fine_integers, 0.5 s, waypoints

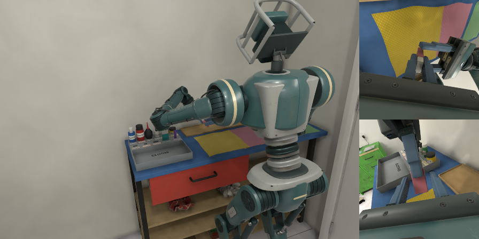R 464 99 127, 34 90 -27, 93 -36 0, 46. L 471 116 140, -19 -54 -82, -28 -77 57, 13. Base. Camera -745 644 685, 88 -28 -37, -33 -94 -6
46433,9889,12701,-17028,-11715,-12935,4617,47055,11558,13994,25028,-4425,-1356,1329,0,0,0

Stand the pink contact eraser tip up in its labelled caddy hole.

45978,3899,13582,-16995,-11638,-12925,4617,47431,14926,16603,25168,-5820,-1210,985,15,-1,2
